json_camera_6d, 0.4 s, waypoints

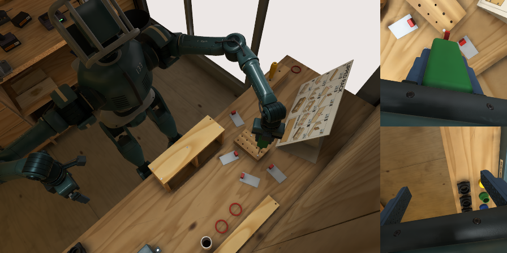R -384 205 842, 8 48 87, 69 61 -40, 110. L 299 54 1015, 9 48 87, 96 20 -21, 42. Base. Camera 1147, -8 -48 -87
{"right": {"position": [-0.384, 0.205, 0.842], "rotation": [0.723, -0.632, 0.279, 0.686, 0.607, -0.402], "gripper": 0.110}, "left": {"position": [0.299, 0.054, 1.015], "rotation": [0.276, -0.852, 0.445, 0.957, 0.201, -0.210], "gripper": 0.042}, "base": [0.000, 0.000, 0.000]}

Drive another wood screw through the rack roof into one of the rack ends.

{"right": {"position": [-0.384, 0.205, 0.842], "rotation": [0.723, -0.635, 0.272, 0.685, 0.610, -0.398], "gripper": 0.110}, "left": {"position": [0.300, 0.055, 1.019], "rotation": [0.277, -0.849, 0.449, 0.957, 0.201, -0.211], "gripper": 0.032}, "base": [0.000, 0.000, 0.000]}
